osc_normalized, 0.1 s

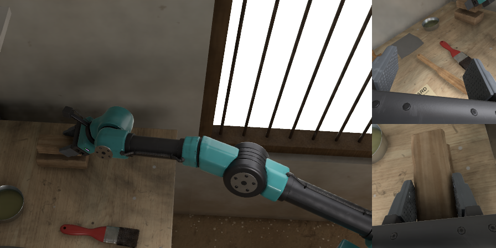R 966 17 975, 69 38 -62, 48 -88 -1, 50. L 533 235 1116, 98 -8 -19, -15 -90 -41, 94. Camera 283 572 2360, 26 -49 -83, -85 -53 5

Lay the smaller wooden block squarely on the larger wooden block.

[0.003, 0.004, -0.039, 0.000, 0.000, 0.000, 0.15, 0.000, 0.000, 0.000, 0.000, 0.000, 0.000, -1.00]
